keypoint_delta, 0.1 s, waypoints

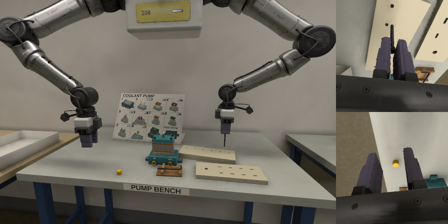R -304 250 641, 0 100 0, 4 0 100, 34. L 257 248 760, 0 100 0, -20 0 -98, 9. Base. Camera 1240, 0 21 98, 100 1 0

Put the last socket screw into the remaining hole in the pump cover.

R501499500498500501499500501 L410469498508500509492500493 B500500500
